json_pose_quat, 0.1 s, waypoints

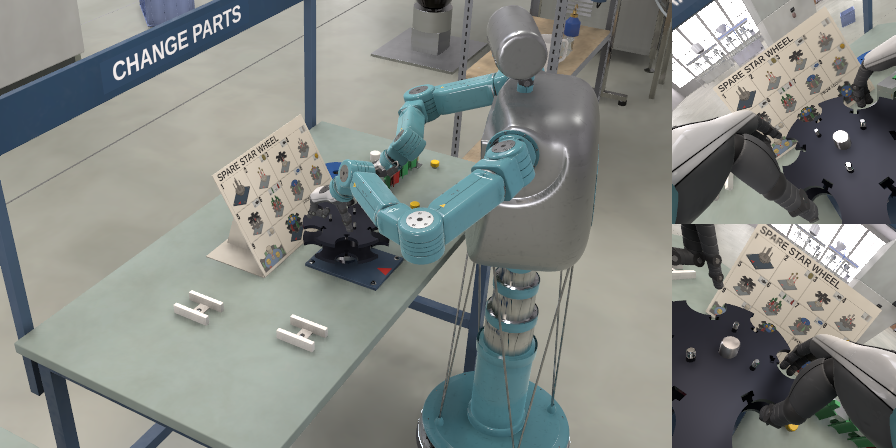R 429 51 130, 4 17 -99, 97 -25 -1, 60, tips 15 9 125, 21 85 125, 4 84 125. L 475 219 172, -5 -17 -98, -96 28 0, 72, tips 15 12 123, 15 -106 124, 6 -44 75. Base. Camera -26 2002 1348, 22 -81 -54, -96 -27 1
{"right": {"position": [0.429, 0.051, 0.130], "rotation": [0.054, -0.789, -0.608, -0.066], "gripper": 0.060, "thumb": [0.015, 0.009, 0.125], "index": [0.021, 0.085, 0.125], "middle": [0.004, 0.084, 0.125]}, "left": {"position": [0.475, 0.219, 0.172], "rotation": [0.071, 0.600, -0.795, 0.053], "gripper": 0.072, "thumb": [0.015, 0.012, 0.123], "index": [0.015, -0.106, 0.124], "middle": [0.006, -0.044, 0.075]}, "base": [0.000, 0.000, 0.000]}

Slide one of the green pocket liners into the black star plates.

{"right": {"position": [0.432, 0.042, 0.170], "rotation": [0.054, -0.787, -0.610, -0.068], "gripper": 0.061, "index": [0.021, 0.086, 0.125]}, "left": {"position": [0.479, 0.168, 0.192], "rotation": [0.060, 0.459, -0.886, 0.031], "gripper": 0.071, "index": [0.016, -0.105, 0.124], "middle": [0.006, -0.043, 0.074]}, "base": [0.000, -0.001, 0.001]}
